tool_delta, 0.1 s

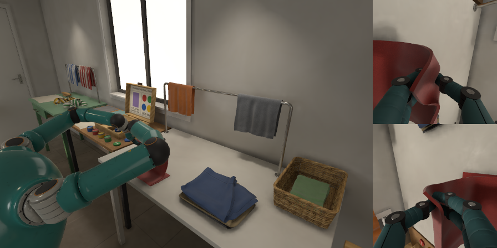R -130 525 973, 43 76 49, -50 66 -57, 0, tips 0 -4 141, 12 4 143, -12 6 144. L -258 538 1098, 41 76 51, 50 -65 57, 0, tips 0 5 145, 12 -4 147, -12 -4 147. Base. Camera 695, 0 36 93, 100 0 0

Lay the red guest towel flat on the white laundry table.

R500500518499500500500t500522486i500483491m500482490 L501501519501500500500t500468477i500525485m500527484 B500500500
